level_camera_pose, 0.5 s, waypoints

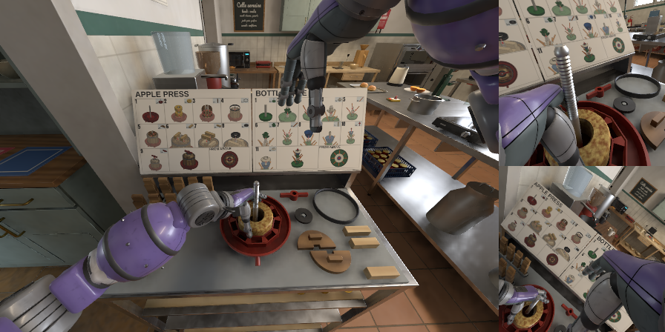R 81 96 276, 0 100 0, -21 0 98, 96, tips 15 -12 123, 21 106 124, 4 106 125, -13 107 122. L 27 431 306, 48 88 -7, -26 7 -96, 96, tips 2 13 121, 22 -119 118, 2 -111 121, -17 -108 120. Base. Head -12 38. Camera 517, 0 61 79, 100 0 0
R520524319500600500479500598096t500500500i500500500m500500500r500500500 L507608326548588493474507404096t500500500i500500500m500500500r500500500 B500500500 E500500

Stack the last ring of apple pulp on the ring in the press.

L503598325548588493473507404096t512512496i499501499m501493497r504489494
